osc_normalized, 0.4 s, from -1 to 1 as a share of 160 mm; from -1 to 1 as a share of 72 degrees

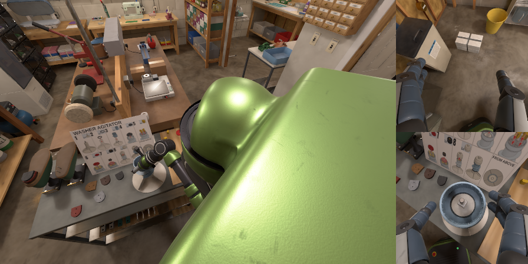R 502 -305 188, 64 -11 -76, -16 -99 1, 98, tips 0 -58 145, 12 57 147, -12 57 147. L 224 659 120, 24 63 -74, 83 -52 -18, 126, tips 0 75 145, 12 -74 147, -12 -74 147. Base. Head -66 50. Camera 63 -70 909, 26 -59 -76, -91 -41 0

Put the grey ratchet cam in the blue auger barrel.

[0.000, 0.000, 0.124, 0.000, 0.000, 0.000, -0.56, 0.000, 0.000, 0.000, 0.000, 0.000, 0.000, 0.000, 0.000, 0.000, 0.000, 0.000, 0.000, 0.000, 0.000, 0.000, -1.00, 0.000, 0.000, 0.000, 0.000, 0.000, 0.000, 0.000, 0.000, 0.000, 0.000, 0.000, 0.000, 0.000, 0.000]
